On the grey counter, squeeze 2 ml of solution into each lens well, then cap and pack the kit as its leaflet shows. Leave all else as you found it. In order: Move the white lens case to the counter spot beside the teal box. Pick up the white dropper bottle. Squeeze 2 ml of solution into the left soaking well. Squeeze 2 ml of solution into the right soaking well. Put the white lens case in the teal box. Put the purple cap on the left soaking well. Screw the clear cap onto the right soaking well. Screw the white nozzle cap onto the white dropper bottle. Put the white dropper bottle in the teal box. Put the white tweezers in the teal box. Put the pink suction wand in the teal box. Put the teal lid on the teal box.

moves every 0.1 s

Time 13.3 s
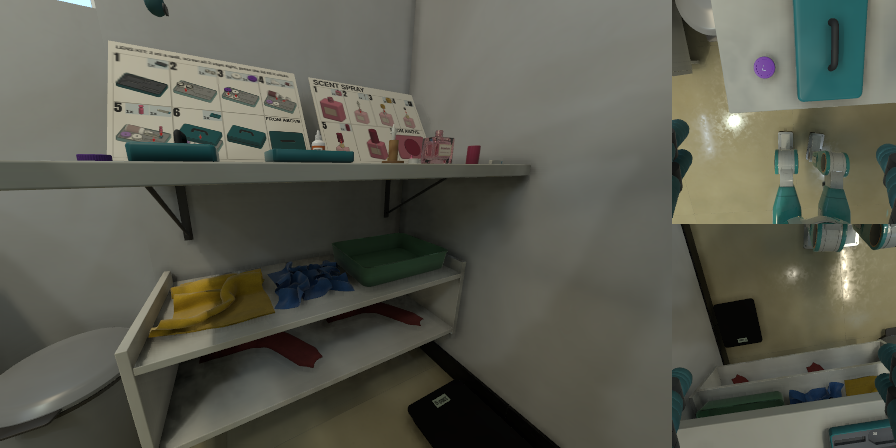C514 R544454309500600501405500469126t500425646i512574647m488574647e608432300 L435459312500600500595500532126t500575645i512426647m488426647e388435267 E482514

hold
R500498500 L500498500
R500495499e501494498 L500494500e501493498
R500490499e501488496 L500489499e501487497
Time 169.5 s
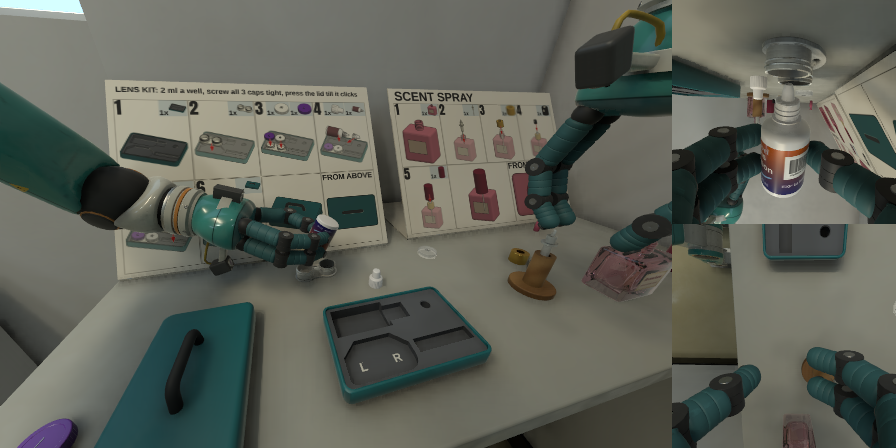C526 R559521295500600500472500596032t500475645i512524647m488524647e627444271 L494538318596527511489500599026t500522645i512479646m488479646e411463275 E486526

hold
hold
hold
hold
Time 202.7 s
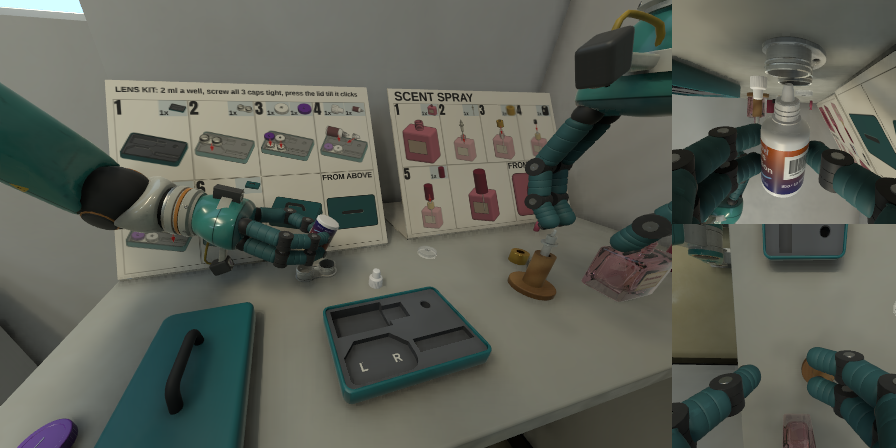C526 R559521295500600500472500596032t500475645i512524647m488524647e627444271 L494538318596527511489500599026t500522645i512479646m488479647e411463275 E486526

hold
hold
hold
hold
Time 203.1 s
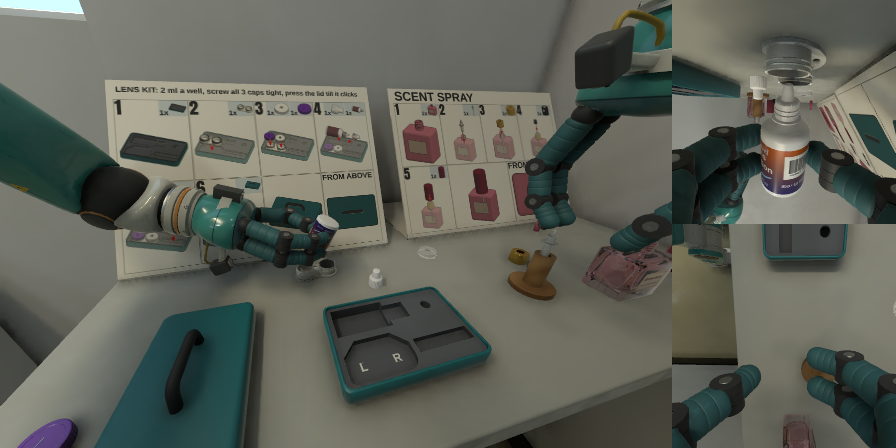C526 R559521295500600500472500596032t500475645i512524647m488524647e627444271 L494538318596527511489500599026t500522645i512479646m488479647e411463275 E486526

hold
hold
hold
hold
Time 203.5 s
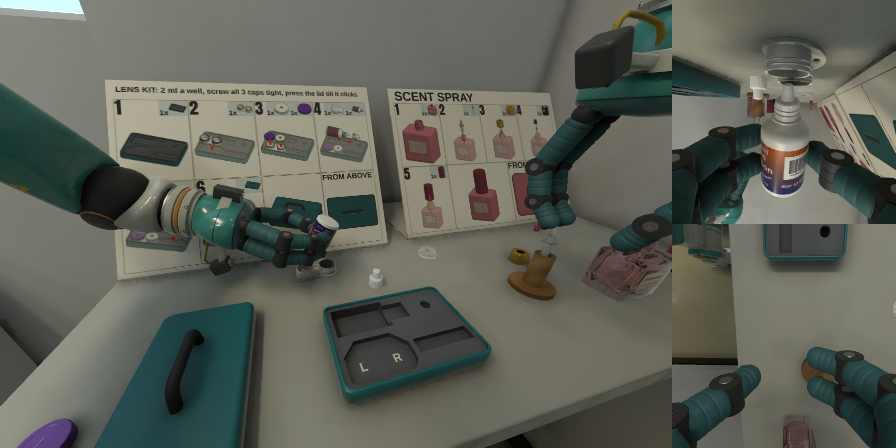C526 R559521295500600500472500596032t500475645i512524647m488524647e627444271 L494538318596527511489500599026t500522645i512479646m488479647e411463275 E486526

hold
hold
hold
hold
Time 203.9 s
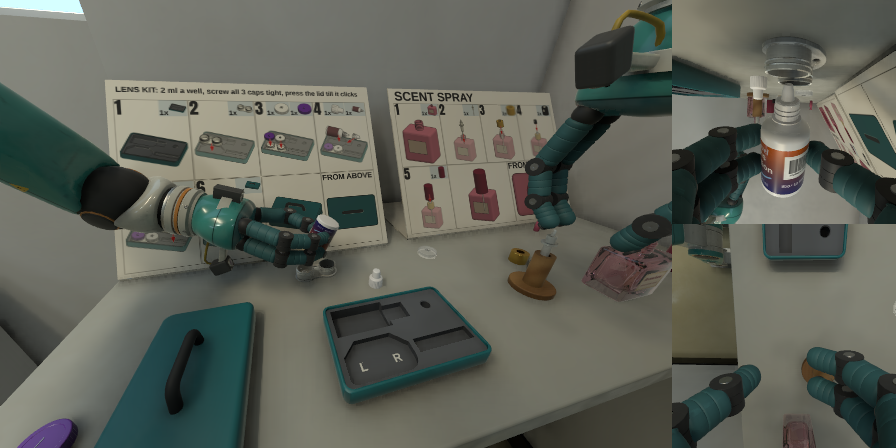C526 R559521295500600500472500596032t500475645i512524647m488524647e627444271 L494538318596527511489500599026t500522645i512479646m488479647e411463275 E486526

hold
hold
hold
hold
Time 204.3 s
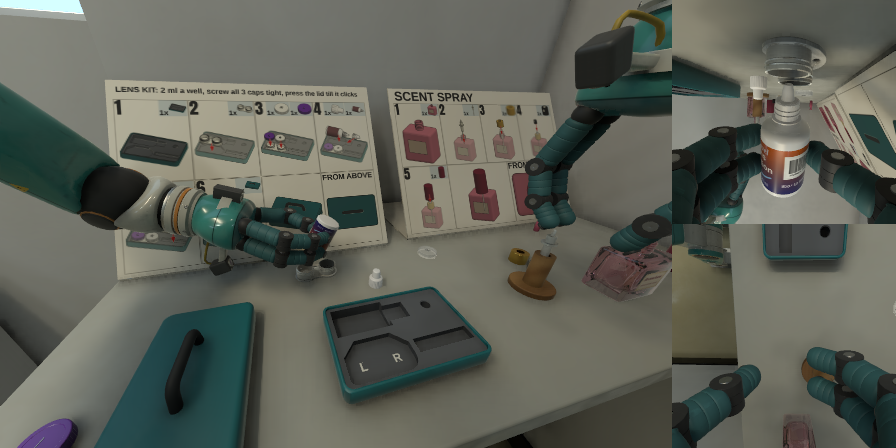C526 R559521295500600500472500596032t500475645i512524647m488524647e627444271 L494538318596527511489500599026t500522645i512479646m488479647e411463275 E486526

hold
hold
hold
hold
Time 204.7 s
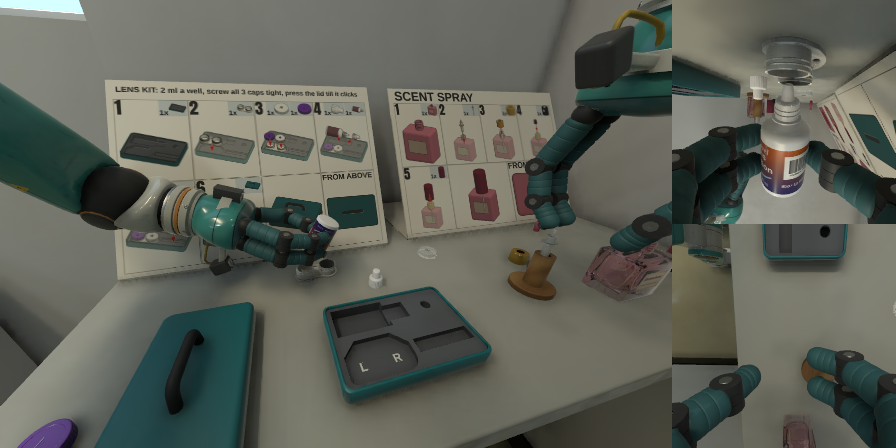C526 R559521295500600500472500596032t500475645i512524647m488524647e627444271 L494538318596527511489500599026t500522645i512479646m488479647e411463275 E486526

hold
hold
hold
hold
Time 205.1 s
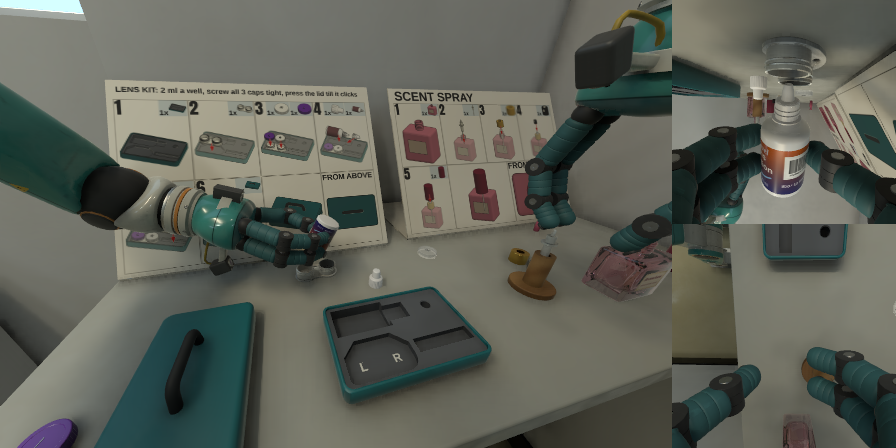C526 R559521295500600500472500596032t500475645i512524647m488524647e627444271 L494538318596527511489500599026t500522645i512479646m488479647e411463275 E486526

hold
hold
hold
hold
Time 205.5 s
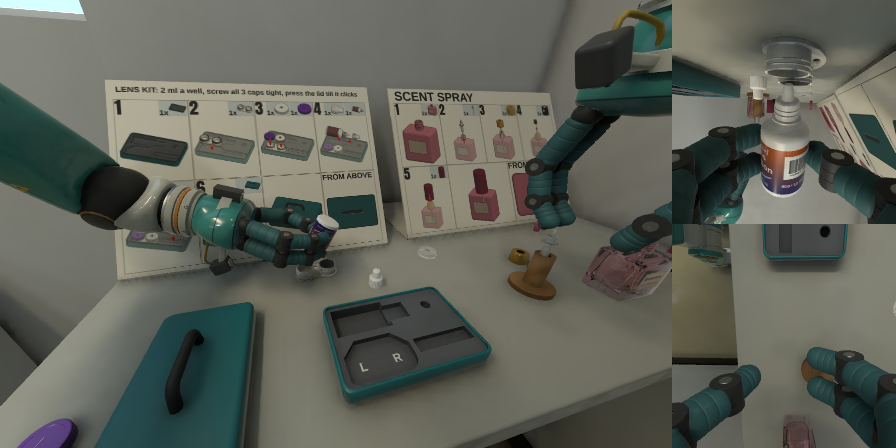C526 R559521295500600500472500596032t500475645i512524647m488524647e627444271 L494538318596527511489500599026t500522645i512479646m488479647e411463275 E486526

hold
hold
hold
hold
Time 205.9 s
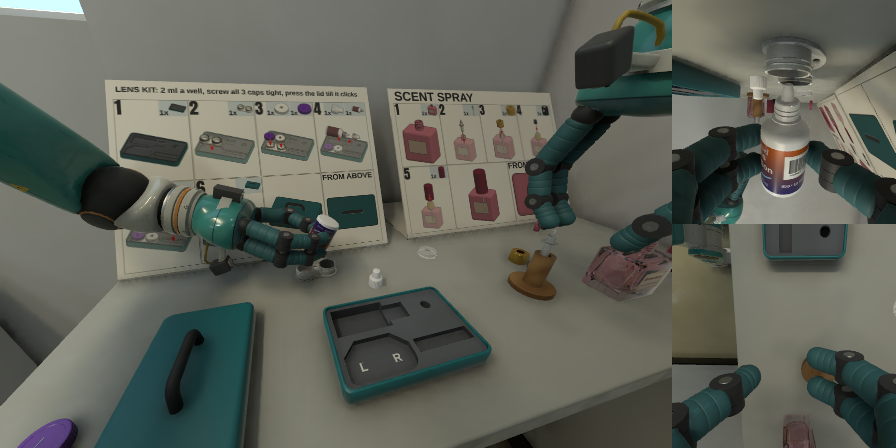C526 R559521295500600500472500596032t500475645i512524647m488524647e627444271 L494538318596527511489500599026t500522645i512479646m488479647e411463275 E486526

hold
hold
hold
hold
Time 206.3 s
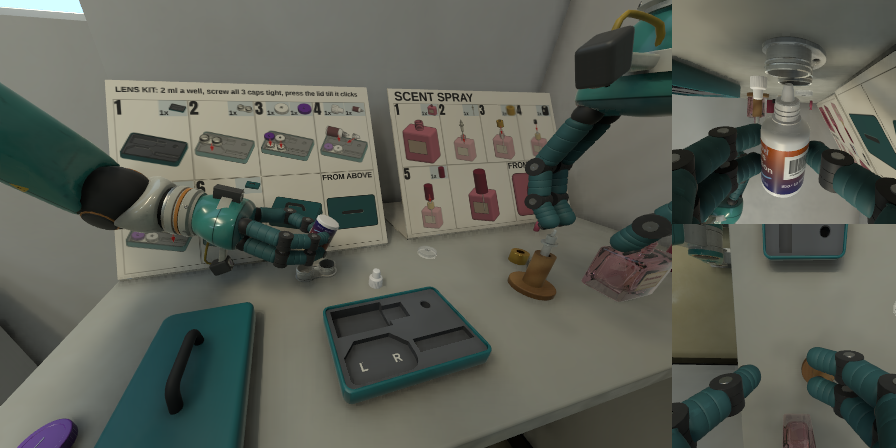C526 R559521295500600500472500596032t500475645i512524647m488524647e627444271 L494538318596527511489500599026t500522645i512479646m488479647e411463275 E486526

hold
hold
hold
hold
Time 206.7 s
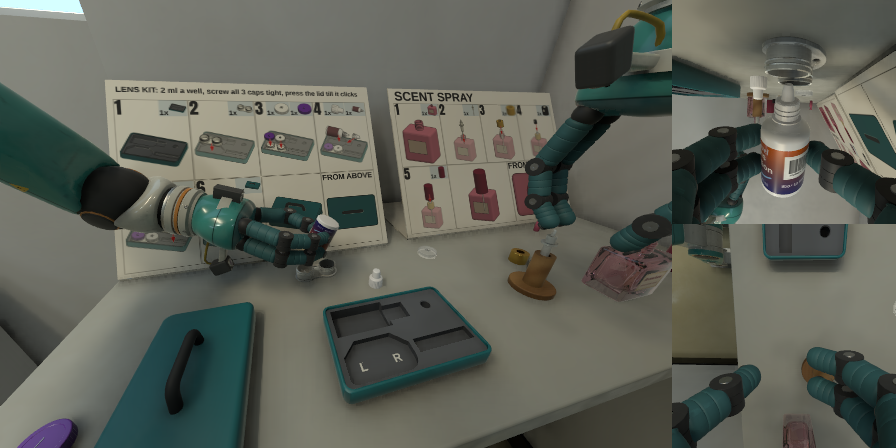C526 R559521295500600500472500596032t500475645i512524647m488524647e627444271 L494538318596527511489500599026t500522645i512479646m488479647e411463275 E486526

hold
hold
hold
hold
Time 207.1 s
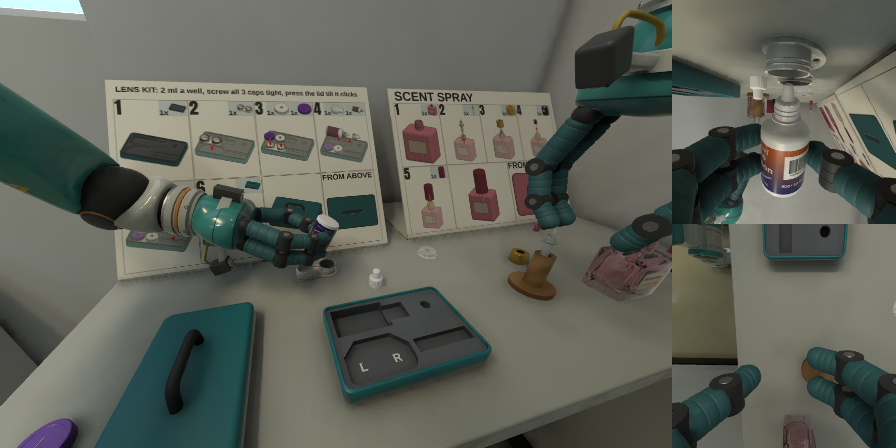C526 R559521295500600500472500596032t500475645i512524647m488524647e627444271 L494538318596527511489500599026t500522645i512479646m488479647e411463275 E486526

hold
hold
hold
hold
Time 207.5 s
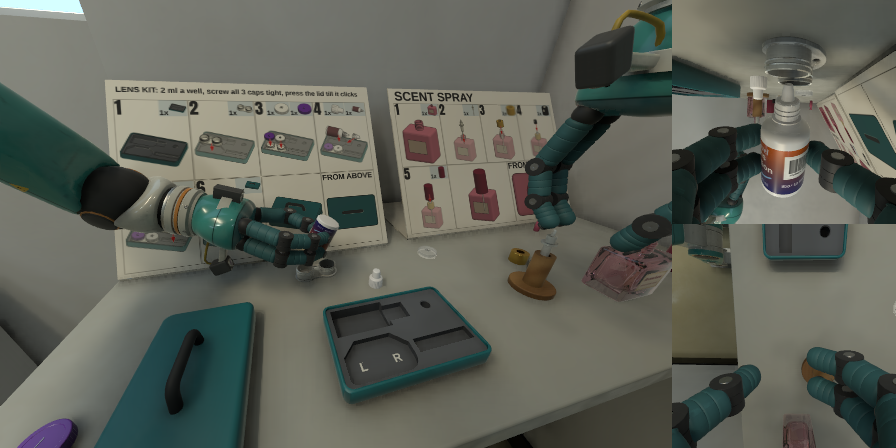C526 R559521295500600500472500596032t500475645i512524647m488524647e627444271 L494538318596527511489500599026t500522645i512479646m488479647e411463275 E486526

hold
hold
hold
hold
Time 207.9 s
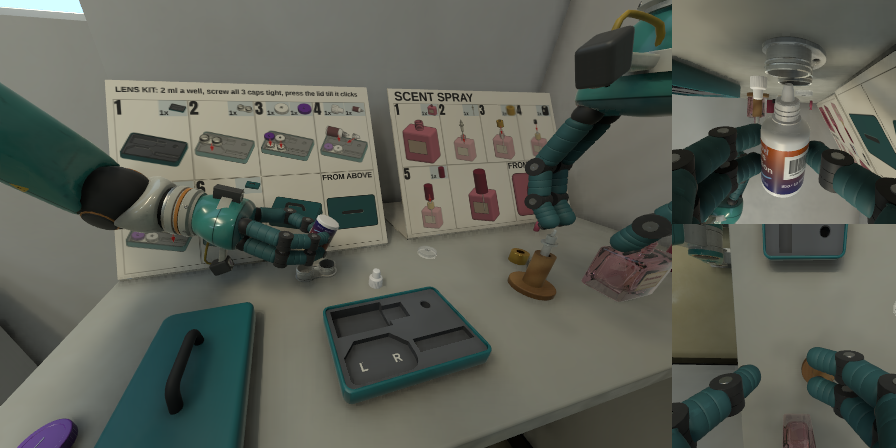C526 R559521295500600500472500596032t500475645i512524647m488524647e627444271 L494538318596527511489500599026t500522645i512479646m488479647e411463275 E486526

hold
hold
hold
hold
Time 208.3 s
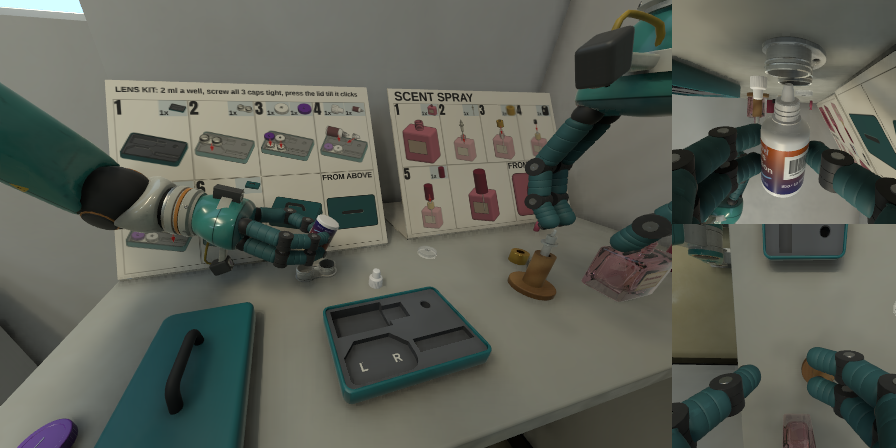C526 R559521295500600500472500596032t500475645i512524647m488524647e627444271 L494538318596527511489500599026t500522645i512479646m488479647e411463275 E486526

hold
Li500509497m500511496
hold
hold
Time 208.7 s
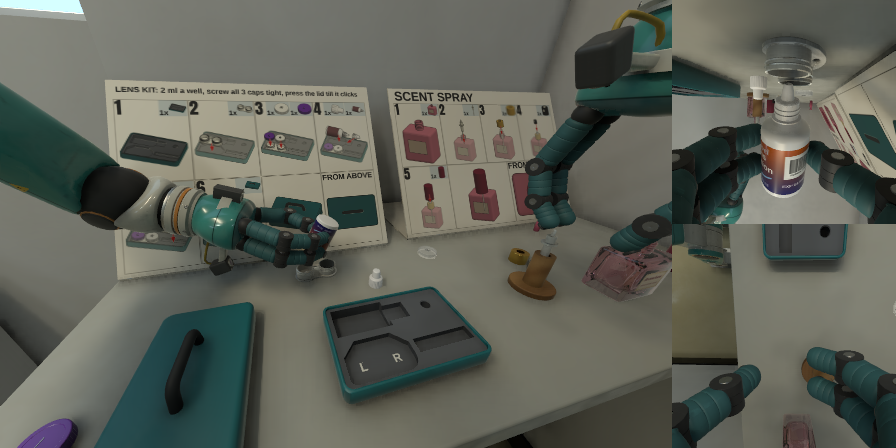C526 R559521295500600500472500596032t500475645i512524647m488524647e627444271 L494538318596527511489500599026t500522645i512479646m488479646e411463275 E486526

hold
hold
hold
hold
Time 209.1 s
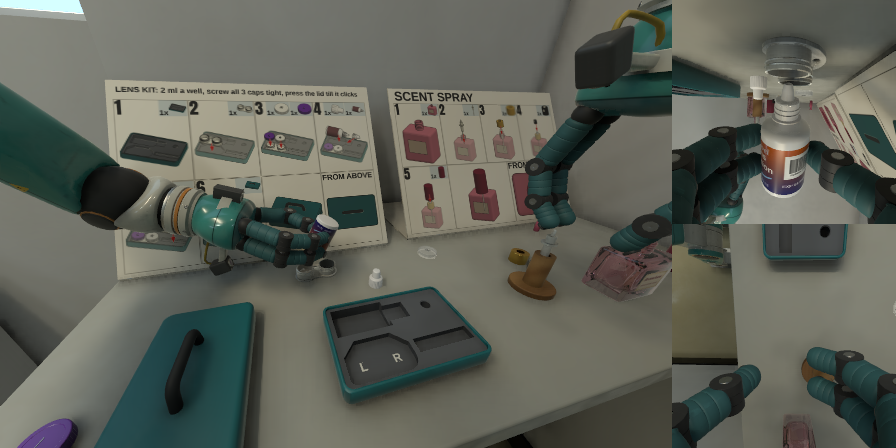C526 R559521295500600500472500596032t500475645i512524647m488524647e627444271 L494538318596527511489500599026t500522645i512479646m488479646e411463275 E486526

hold
hold
hold
hold
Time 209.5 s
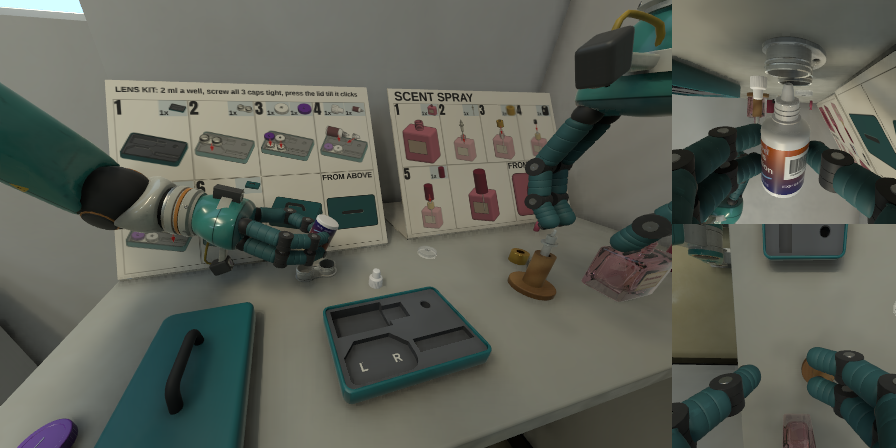C526 R559521295500600500472500596032t500475645i512524647m488524647e627444271 L494538318596527511489500599026t500522645i512479646m488479646e411463275 E486526

hold
hold
hold
hold
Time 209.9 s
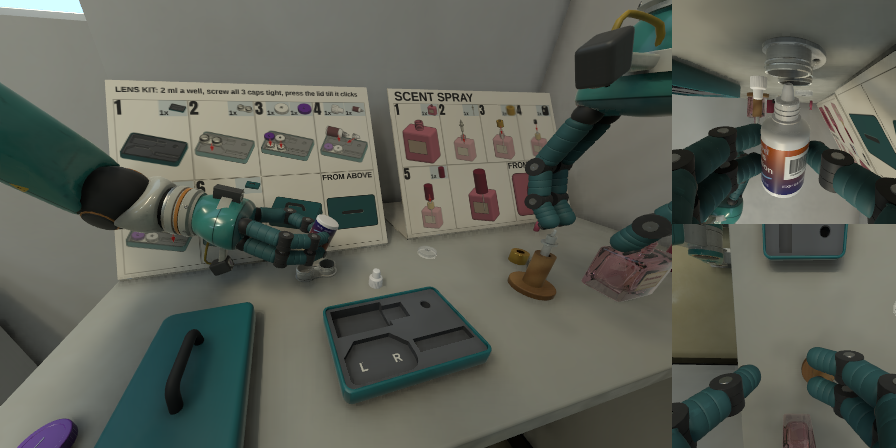C526 R559521295500600500472500596032t500475645i512524647m488524647e627444271 L494538318596527511489500599026t500522645i512479646m488479646e411463275 E486526

hold
hold
hold
hold
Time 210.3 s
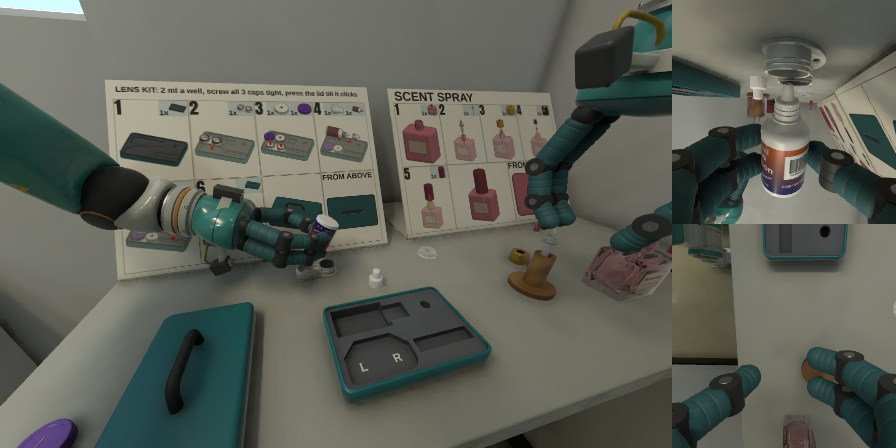C526 R559521295500600500472500596032t500475645i512524647m488524647e627444271 L494538318596527511489500599026t500522645i512479646m488479646e411463275 E486526

hold
hold
hold
hold
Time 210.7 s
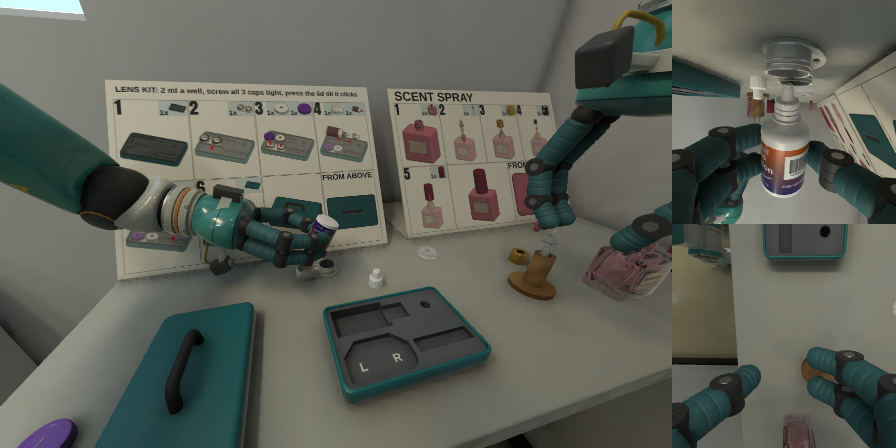C526 R559521295500600500472500596032t500475645i512524647m488524647e627444271 L494538318596527511489500599026t500522645i512479646m488479646e411463275 E486526

hold
hold
hold
hold
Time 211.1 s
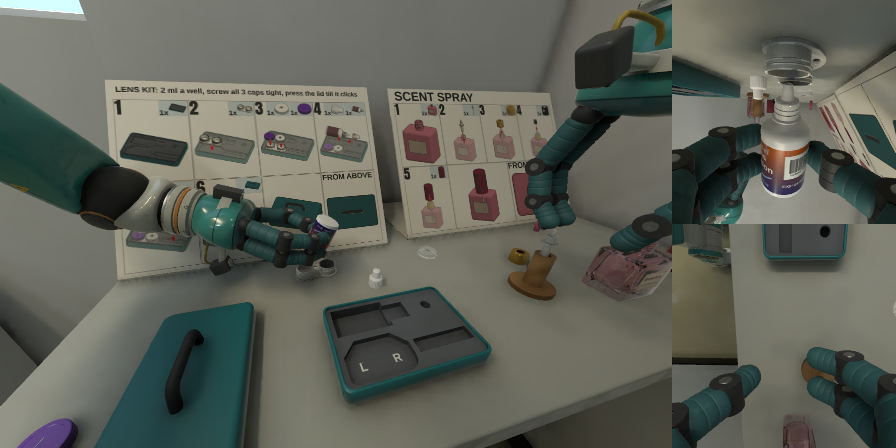C526 R559521295500600500472500596032t500475645i512524647m488524647e627444271 L494538318596527511489500599026t500522645i512479646m488479646e411463275 E486526

hold
hold
hold
hold
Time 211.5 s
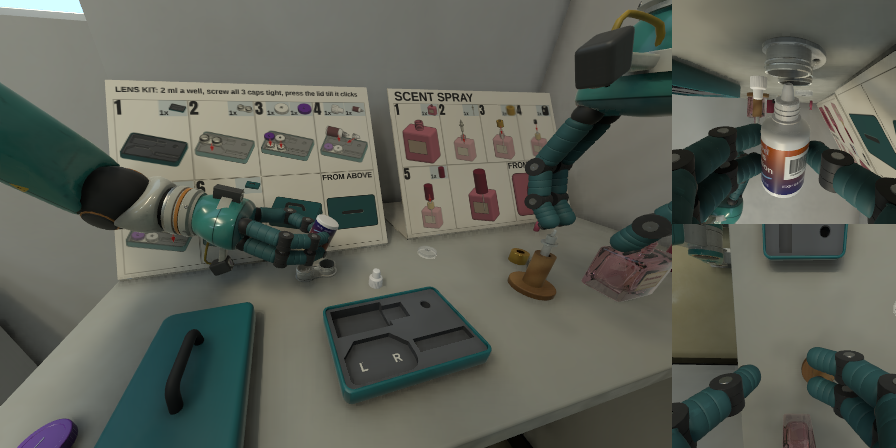C526 R559521295500600500472500596032t500475645i512524647m488524647e627444271 L494538318596527511489500599026t500522645i512479646m488479646e411463275 E486526

hold
hold
hold
hold
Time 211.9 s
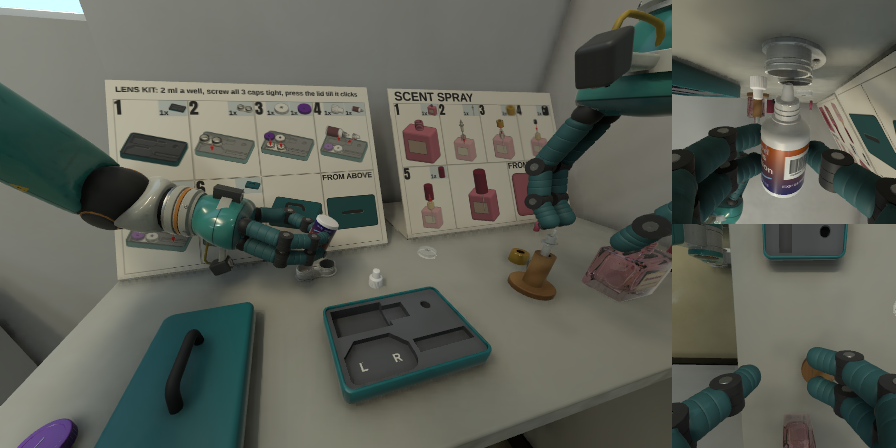C526 R559521295500600500472500596032t500475645i512524647m488524647e627444271 L494538318596527511489500599026t500522645i512479646m488479646e411463275 E486526

hold
hold
hold
hold
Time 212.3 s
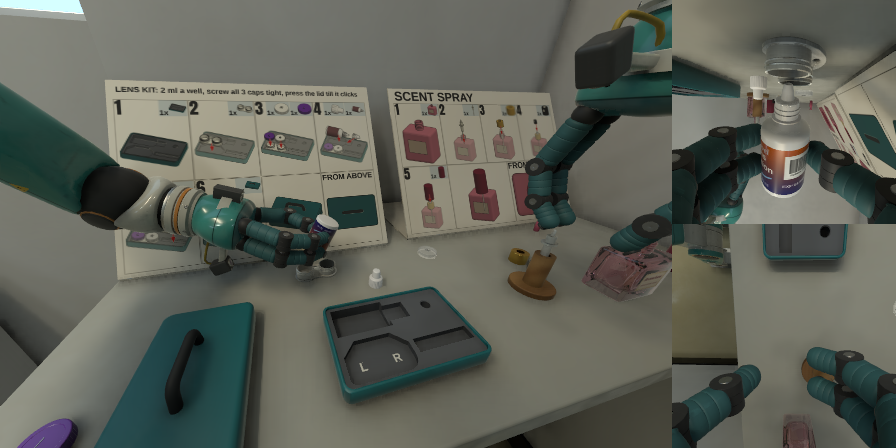C526 R559521295500600500472500596032t500475645i512524647m488524647e627444271 L494538318596527511489500599026t500522645i512479646m488479646e411463275 E486526

hold
hold
hold
hold
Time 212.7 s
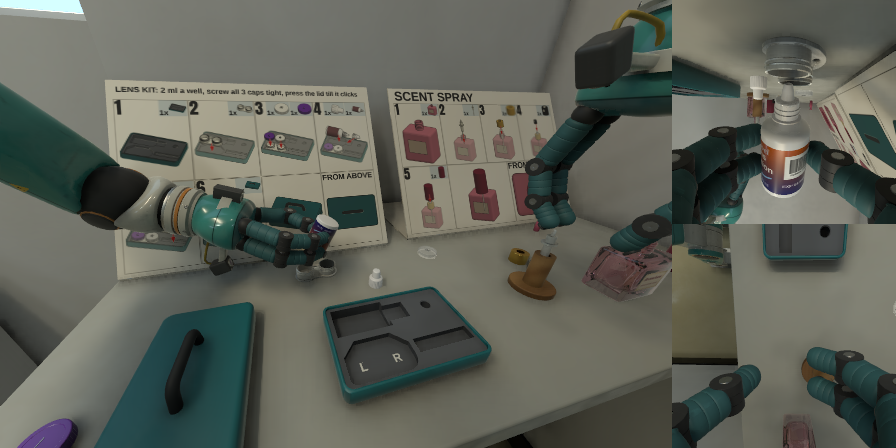C526 R559521295500600500472500596032t500475645i512524647m488524647e627444271 L494538318596527511489500599026t500522645i512479646m488479646e411463275 E486526

hold
hold
hold
hold
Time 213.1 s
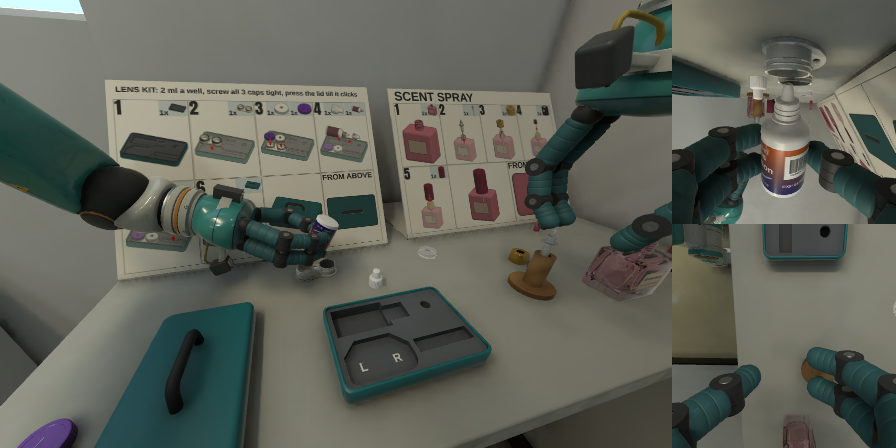C526 R559521295500600500472500596032t500475645i512524647m488524647e627444271 L494538318596527511489500599026t500522645i512479646m488479646e411463275 E486526

hold
hold
hold
hold
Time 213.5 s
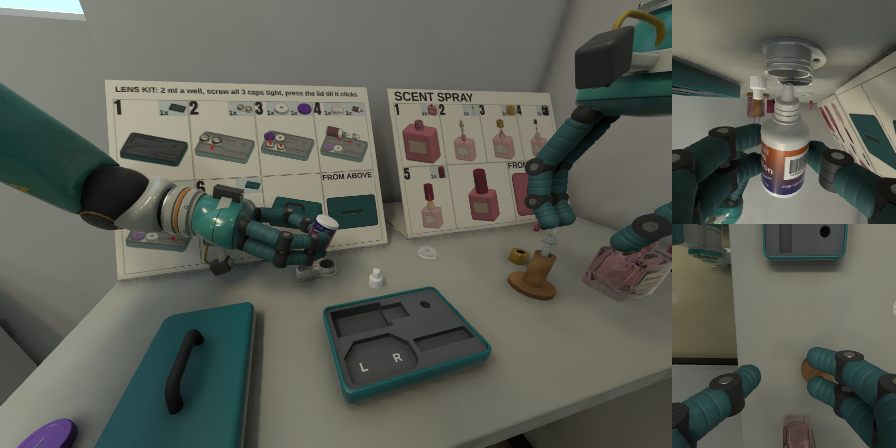C526 R559521295500600500472500596032t500475645i512524647m488524647e627444271 L494538318596527511489500599026t500522645i512479646m488479646e411463275 E486526

hold
hold
hold
hold
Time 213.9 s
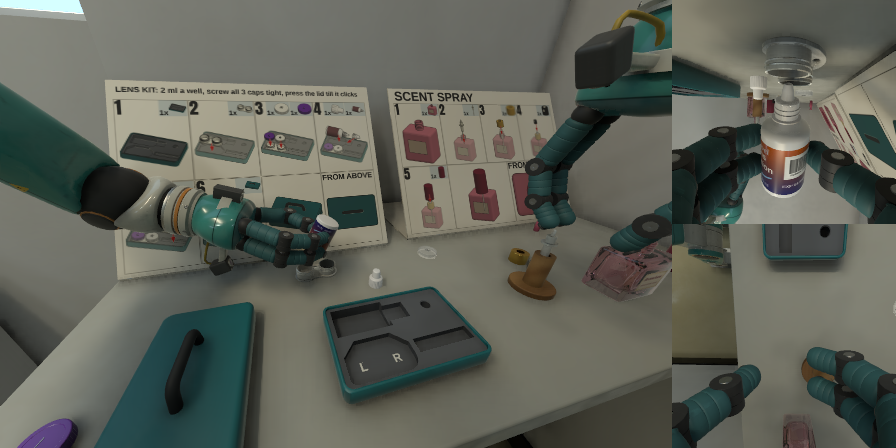C526 R559521295500600500472500596032t500475645i512524647m488524647e627444271 L494538318596527511489500599026t500522645i512479646m488479646e411463275 E486526

hold
hold
hold
hold
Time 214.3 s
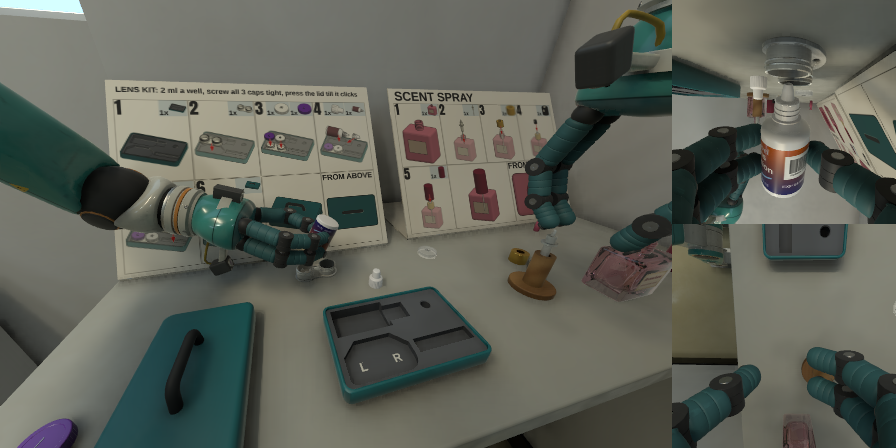C526 R559521295500600500472500596032t500475645i512524647m488524647e627444271 L494538318596527511489500599026t500522645i512479646m488479646e411463275 E486526

hold
hold
hold
hold
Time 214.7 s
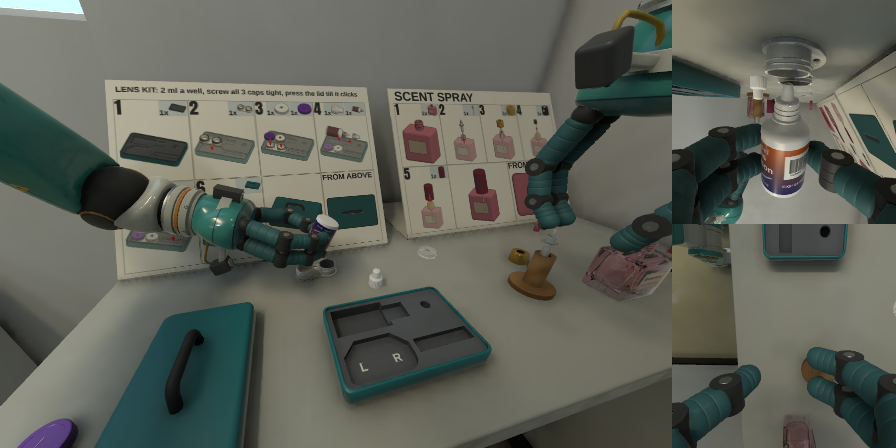C526 R559521295500600500472500596032t500475645i512524647m488524647e627444271 L494538318596527511489500599026t500522645i512479646m488479646e411463275 E486526

hold
hold
hold
hold
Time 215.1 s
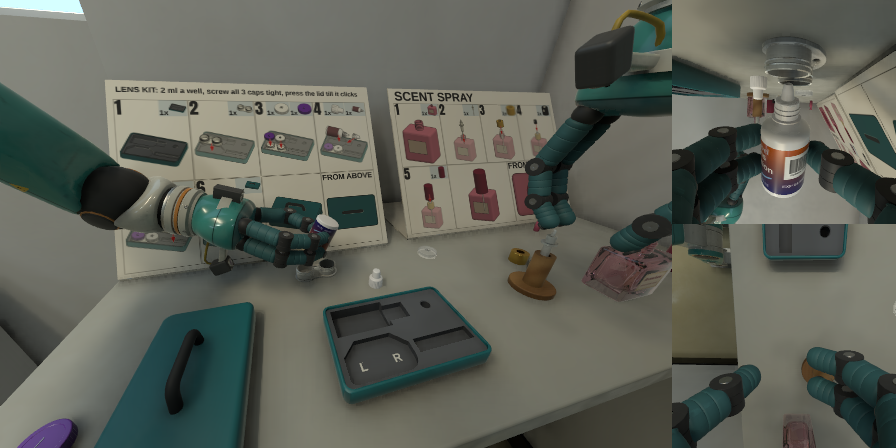C526 R559521295500600500472500596032t500475645i512524647m488524647e627444271 L494538318596527511489500599026t500522645i512479646m488479646e411463275 E486526

hold
hold
hold
hold
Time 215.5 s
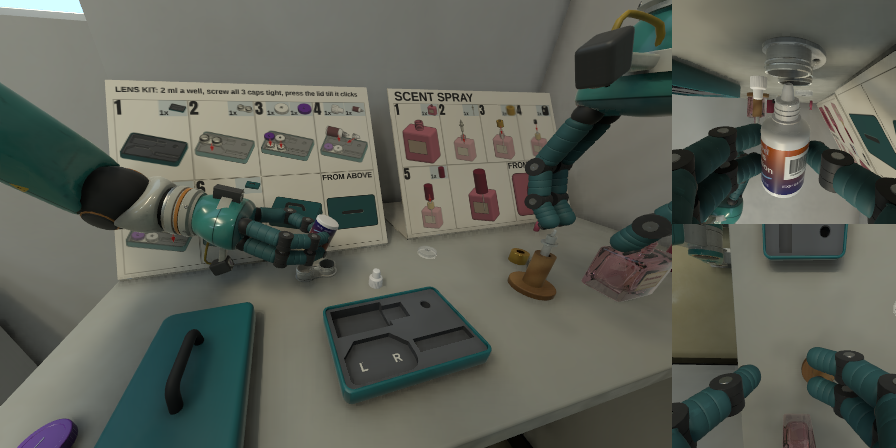C526 R559521295500600500472500596032t500475645i512524647m488524647e627444271 L494538318596527511489500599026t500522645i512479646m488479646e411463275 E486526

hold
hold
hold
hold
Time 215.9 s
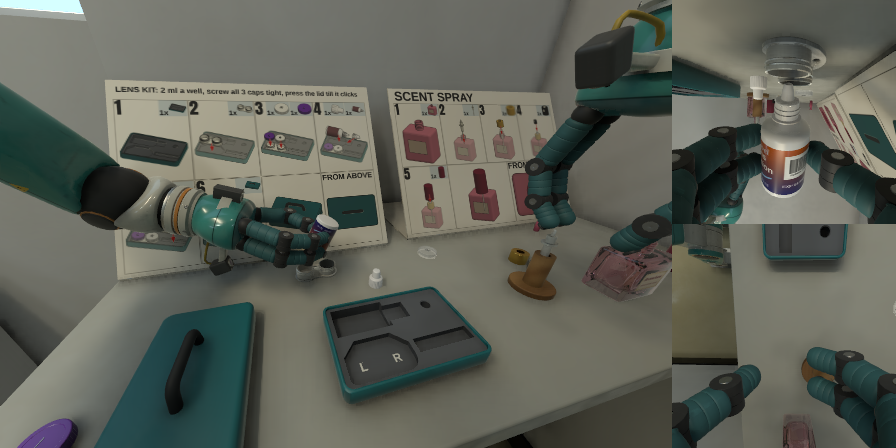C526 R559521295500600500472500596032t500475645i512524647m488524647e627444271 L494538318596527511489500599026t500522645i512479646m488479646e411463275 E486526

hold
hold
hold
hold
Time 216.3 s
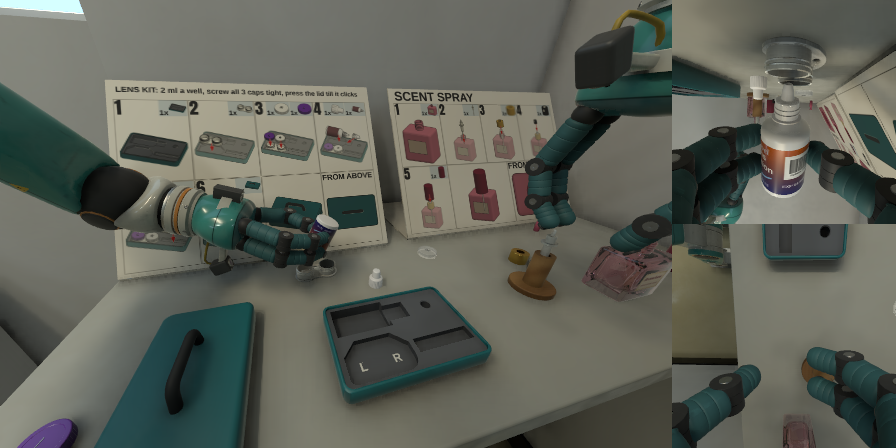C526 R559521295500600500472500596032t500475645i512524647m488524647e627444271 L494538318596527511489500599026t500522645i512479646m488479646e411463275 E486526

hold
hold
hold
hold
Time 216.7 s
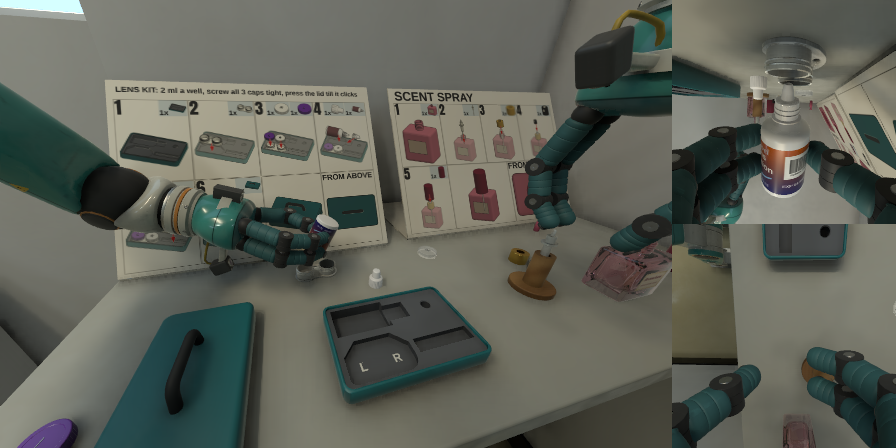C526 R559521295500600500472500596032t500475645i512524647m488524647e627444271 L494538318596527511489500599026t500522645i512479646m488479646e411463275 E486526

hold
hold
hold
hold
